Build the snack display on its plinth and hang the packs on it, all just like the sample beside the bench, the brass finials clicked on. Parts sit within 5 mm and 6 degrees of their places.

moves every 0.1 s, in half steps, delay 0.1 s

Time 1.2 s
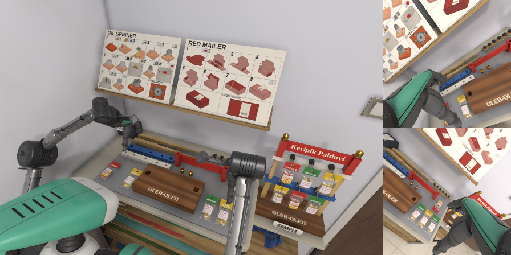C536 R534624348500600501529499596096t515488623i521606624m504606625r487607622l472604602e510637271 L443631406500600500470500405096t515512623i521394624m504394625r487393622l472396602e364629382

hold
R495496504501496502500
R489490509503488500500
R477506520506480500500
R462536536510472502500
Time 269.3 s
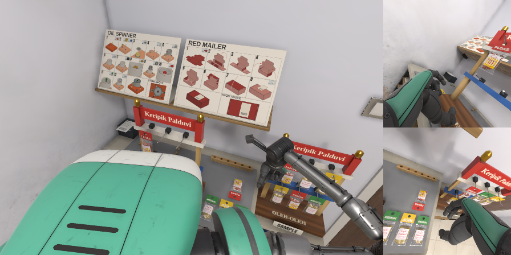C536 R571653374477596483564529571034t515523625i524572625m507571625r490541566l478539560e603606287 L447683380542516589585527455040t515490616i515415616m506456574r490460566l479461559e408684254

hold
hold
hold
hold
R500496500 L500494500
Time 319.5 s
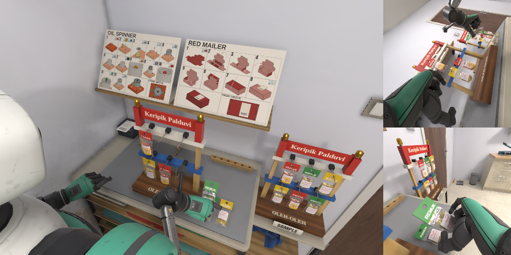C536 R517671363526578557592498461030t516516608i516578610m506544563r490543557l478542552e501655265 L414670382540554574425566492040t515491615i515416616m506457574r490460566l479461559e340636275

R406444502535494488500m500501500r499501499l500500499e461508492
R407444509535496488500
R410442518535496488500
R413442525533498487500e450504525
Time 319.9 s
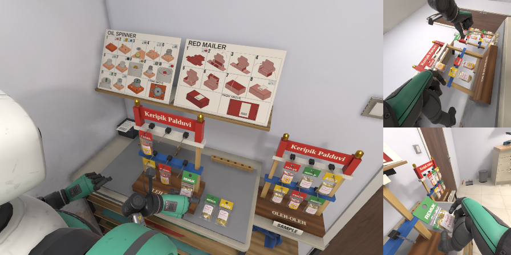C536 R497658364530558576593499464030t516516608i516578610m506545563r490543556l478542551e494657263 L414670382540554574425566492040t515491615i515416616m506457574r490460566l479461559e340636275

R417442536533498487500e449502539
R419444544532500488500e454498554
R427448553530502489500e463492570
R435452565530502489500e485484593
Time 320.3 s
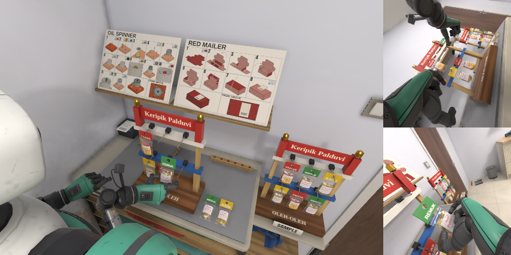C536 R479645373534535587593499464031t516516608i516578610m506545563r489544556l478542551e483657272 L414670381539554574425566492040t515491615i515416616m506457574r490460566l479461559e340636275

R453464565526502490500e505478594
R478480554519502494500e515478575
R495492534511500498500e514484543
R501498513
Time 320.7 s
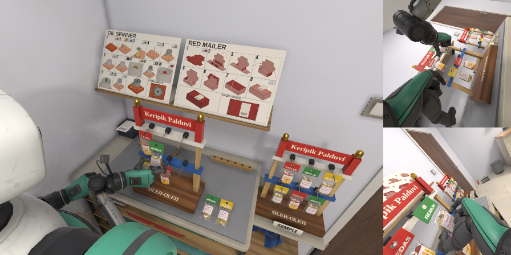C536 R470638386538517591592500462031t516516608i516578610m506545563r489544556l478542551e482653291 L414670382540554574425566492040t515491615i515416616m506457574r490460566l479461559e340636275

hold
hold
hold
R499498498494502502500e500496506
